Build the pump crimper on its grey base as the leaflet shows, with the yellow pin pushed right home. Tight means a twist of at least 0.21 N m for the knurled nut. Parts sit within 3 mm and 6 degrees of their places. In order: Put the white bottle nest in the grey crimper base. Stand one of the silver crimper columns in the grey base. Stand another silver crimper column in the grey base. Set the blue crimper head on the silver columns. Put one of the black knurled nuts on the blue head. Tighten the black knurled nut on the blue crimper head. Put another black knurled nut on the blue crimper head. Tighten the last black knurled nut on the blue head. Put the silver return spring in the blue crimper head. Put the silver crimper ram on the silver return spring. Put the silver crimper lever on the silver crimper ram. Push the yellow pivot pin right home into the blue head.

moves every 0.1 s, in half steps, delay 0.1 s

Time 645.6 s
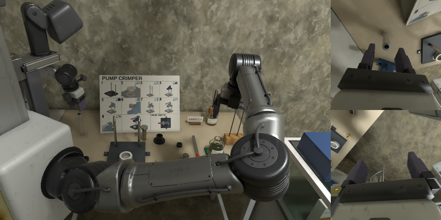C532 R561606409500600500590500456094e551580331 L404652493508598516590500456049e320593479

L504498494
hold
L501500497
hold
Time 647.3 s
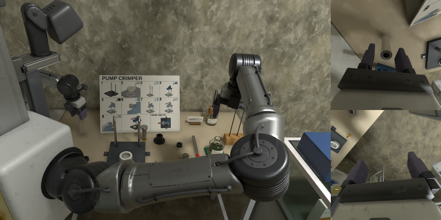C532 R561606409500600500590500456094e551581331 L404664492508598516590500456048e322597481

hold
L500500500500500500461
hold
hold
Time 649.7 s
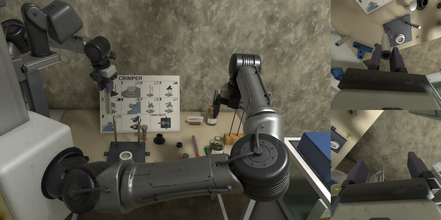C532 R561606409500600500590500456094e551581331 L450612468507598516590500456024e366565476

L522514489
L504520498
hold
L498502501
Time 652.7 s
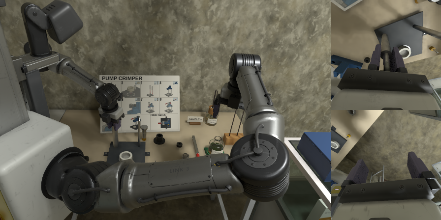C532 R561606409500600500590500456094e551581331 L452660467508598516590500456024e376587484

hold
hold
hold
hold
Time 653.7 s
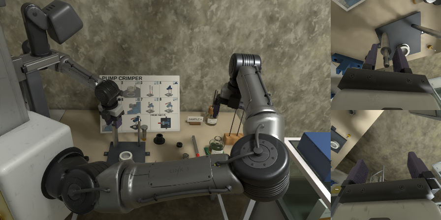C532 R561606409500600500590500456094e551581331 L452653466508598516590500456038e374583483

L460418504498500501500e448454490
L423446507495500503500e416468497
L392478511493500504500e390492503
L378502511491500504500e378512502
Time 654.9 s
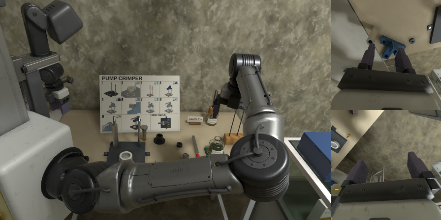C532 R561606409500600500590500456094e551581331 L387646472501600502590500455049e305592470

L443534506
L475536503
L496524502
hold
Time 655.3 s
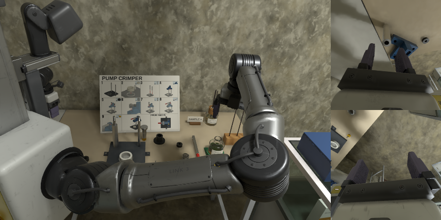C532 R561606409500600500590500456094e551581331 L380652473501600500589499455049e298598466

L500502500
hold
L500502500
L502516499
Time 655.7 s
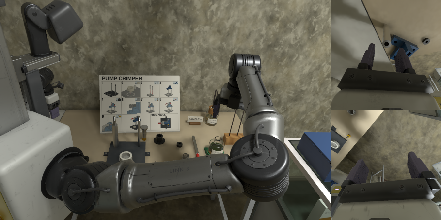C532 R561606409500600500590500456094e551581331 L380653473500600500590500455049e299598466

L502532499
L501544497501500502500
L501546497
L502538499
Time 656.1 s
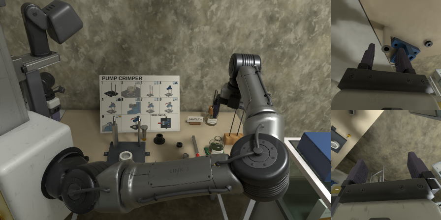C532 R561606409500600500590500456094e551581331 L380661472500600500590500455049e300600468

L500528500
hold
L500504500
L500500500
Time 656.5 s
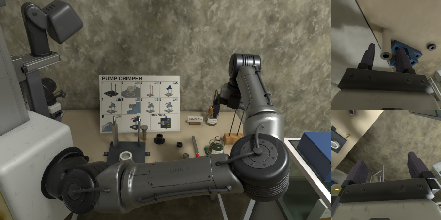C532 R561606409500600500590500456094e551581331 L380664472500600500590500455049e300602469

L500500500500500500460
L500500500500500500460
L500500500500500500460
hold
L500500500500500500460
L500500500500500500462
hold
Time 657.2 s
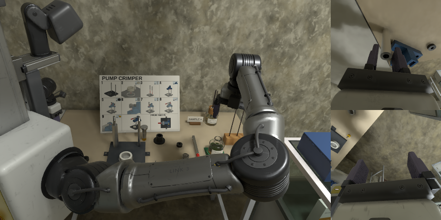C532 R561606409500600500590500456094e551581331 L380664473500600500590500455024e300602469

hold
hold
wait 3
L500480500
L504456500
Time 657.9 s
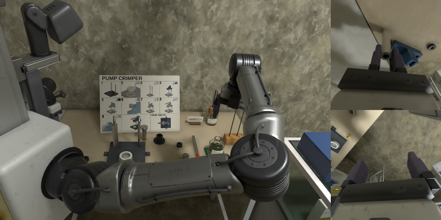C532 R561606409500600500590500456094e551581331 L380664472500600500590500455023e300601468

L526430498e520460508
L553416498e549442523
L584414499e579432537
L601420497e598434541
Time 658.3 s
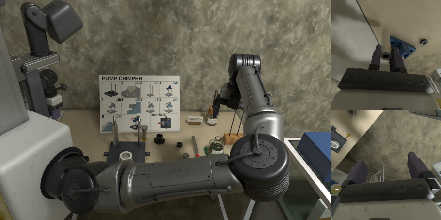C532 R561606409500600500590500456094e551581331 L387649472500600500590500456023e309591472

L609424495e609432535
L609424495e608436525
L611422494e608438516
L609424495e606444508
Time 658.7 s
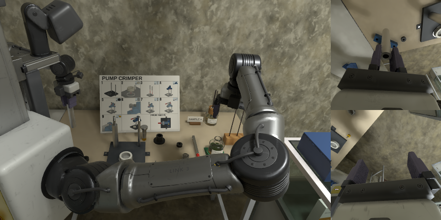C532 R561606409500600500590500456094e551581331 L409633471499600500590501455023e332578478

L609422495
L608424493
L608424493
L609424495
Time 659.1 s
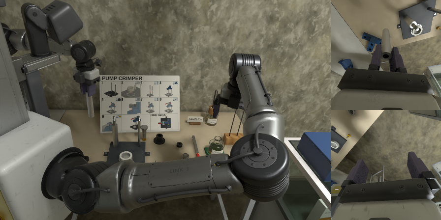C532 R561606409500600500590500456094e551581331 L432618470499600500590501455023e354568478

L609422495e606460474
L609424495e607464467
L609428495e610472461
L612440496e616486458
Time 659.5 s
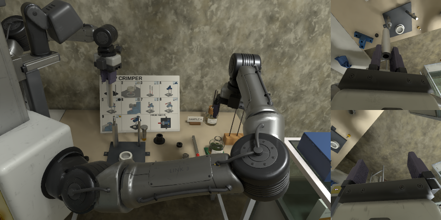C532 R561606409500600500590500456094e551581331 L455602469499600500590501456023e377561472

L614478495e613502462
L605524495e604522471
L572568498e568536493
L536590500e532542511
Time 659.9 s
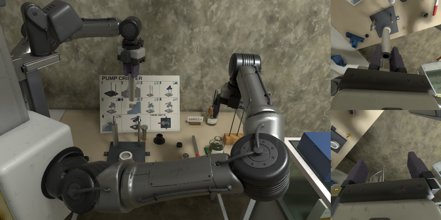C532 R561606409500600500590500456094e551581331 L477600468499600500589501455023e397564466

L511582504e507534519
L501558502e500522513
L499526503
L500510500
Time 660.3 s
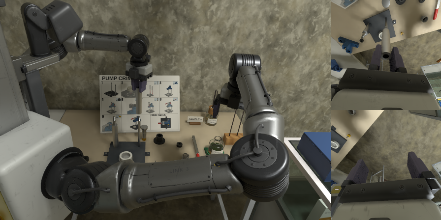C532 R561606409500600500590500456094e551581331 L480614468500600500590500455023e398569468

hold
hold
L498508501
L501518502
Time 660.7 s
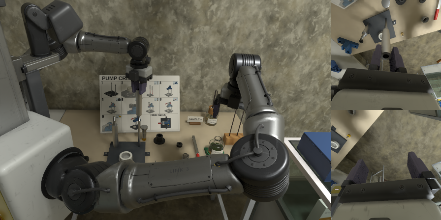C532 R561606409500600500590500456094e551581331 L480615468500600500590500455023e398570469

L501522502
L500520500
L498522501
L498532501
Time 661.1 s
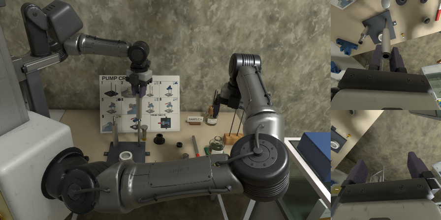C532 R561606409500600500590500456094e551581331 L480620468500600500589500455023e398572470

L500550500
L500566500
L500576500e504530513
L500580500e505530511
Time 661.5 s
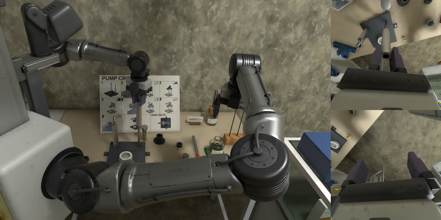C532 R561606409500600500590500456094e551581331 L480633468500600500590500455023e399578473

L500580500e507532510
L500580500
L500576500
L500574500
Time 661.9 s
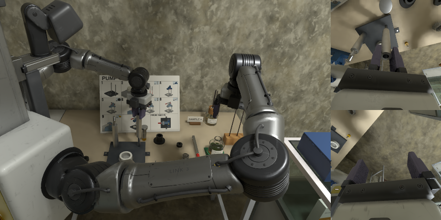C532 R561606409500600500590500456094e551581331 L480649468499600500590501455023e401585475

L500560500
L500544500
L500528500
L500520500
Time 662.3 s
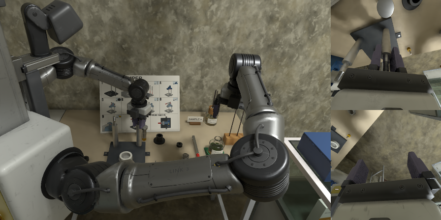C532 R561606409500600500590500456094e551581331 L480660468500600500590500455023e402591476

hold
L500504500
hold
hold
L500500500
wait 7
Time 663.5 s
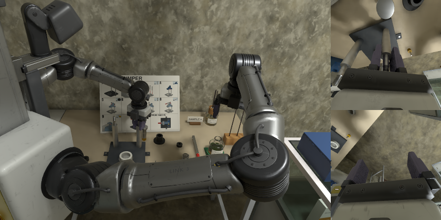C532 R561606409500600500590500456094e551581331 L480660468500600500590500455023e402592476

L500500500500500500514
hold
hold
hold
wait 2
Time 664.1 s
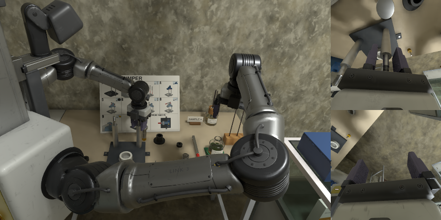C532 R561606409500600500590500456094e551581331 L480660468500600500590500455037e402592476

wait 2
L500482500
L500458500
L500424500
L490406498500500500523
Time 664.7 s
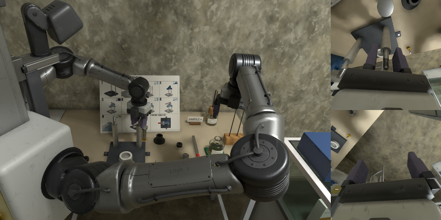C532 R561606409500600500590500456094e551581331 L480652468500600500590500455037e401588476

L454420489496502502500e453446503
L413454478494506505500
L384486473492510506500
L372504467490512507500
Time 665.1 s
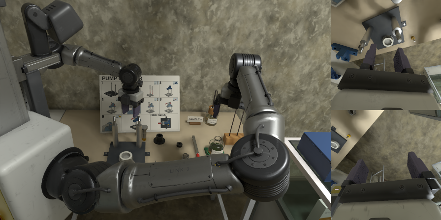C532 R561606409500600500590500456094e551581331 L465641465497600497588501452052e387579478

L368514467488512508500e393496526
L368516467488512508500e394500521
L368518467490510507500e394504515
L368516467490510507500e392510511
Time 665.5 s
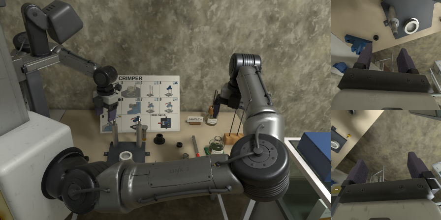C532 R561606409500600500590500456094e551581331 L438643458493599491583501445060e365579483

L368516467488512508500e391514505
L368516467488512508500e390518499
L368520467488512508500e391524492
L375528468488510508500e394530488
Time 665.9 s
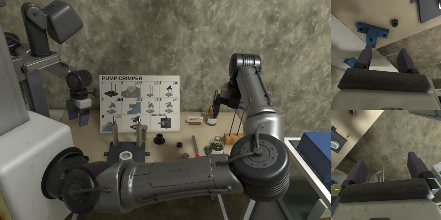C532 R561606409500600500590500456094e551581331 L411647451487598484579500438060e341582483

L399550476492508506500
L429572484494506505500
L463568489
L487550495
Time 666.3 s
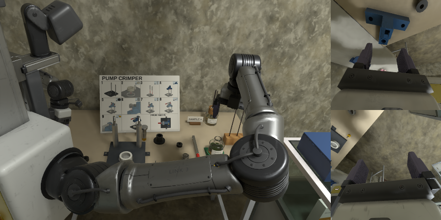C532 R561606409500600500590500456094e551581331 L396659447483597480576500435060e329591482

L498526501
L500510500
hold
hold
L503516501
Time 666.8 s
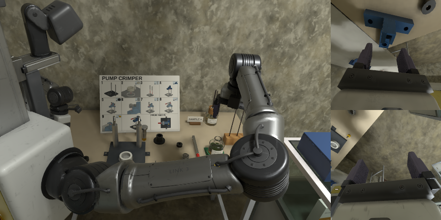C532 R561606409500600500590500456094e550581331 L395662447483597480576500435060e330593483

L503534501
L503548501
L503550501e516522510
L500550500
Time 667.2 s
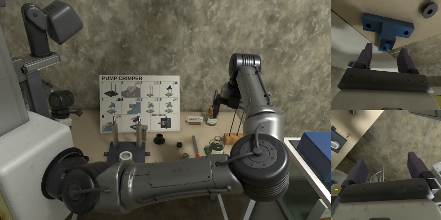C532 R561606409500600500590500456094e551581331 L396669447483596480576500435060e332598485

L500544500
L500536500
L500526500
L500514500
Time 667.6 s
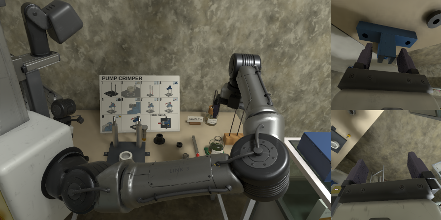C532 R561606409500600500590500456094e551581331 L396678447483596480576500435060e334602486

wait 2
L500498500500500500460
L500500500500500500460
L500500500500500500460
hold
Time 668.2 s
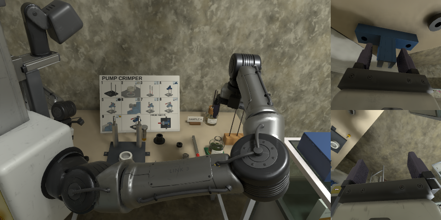C532 R561606409500600500590500456094e551581331 L396679447483597480576500435060e334603486

hold
L500500500500500500460
L500500500500500500460
L500500500500500500465
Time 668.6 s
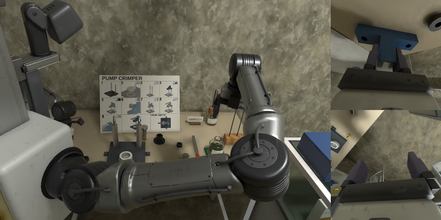C532 R561606409500600500590500456094e551581331 L396679447483597480576500435032e334603486

hold
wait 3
L500480500
L503456501
L511422504
